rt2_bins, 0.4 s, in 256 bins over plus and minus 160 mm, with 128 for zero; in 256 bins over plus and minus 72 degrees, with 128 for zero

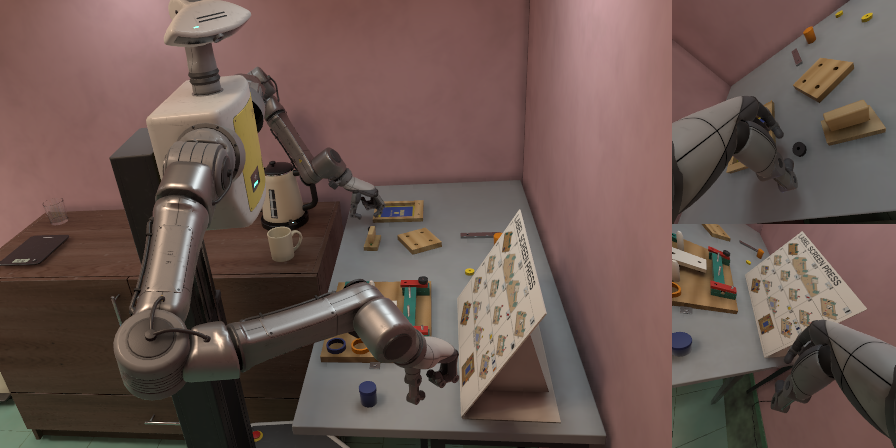R 464 -440 152, 0 0 -100, 74 67 0, 17, tips 16 27 122, 17 75 123, 7 47 80, -11 43 71. L 361 491 48, 0 0 -100, -99 -12 0, 23, tips 15 -24 122, 17 -78 124, 7 -47 80, -11 -44 71. Base. Camera 400 -1259 922, -7 89 -45, 99 3 -11

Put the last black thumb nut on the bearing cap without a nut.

0 128 128 128 128 128 128 213 128 128 128 128 128 128 128 128 128 128 128 128 128 129 120 128 128 128 199 128 128 128 128 128 128 128 128 128 128 128 128 128 128 128
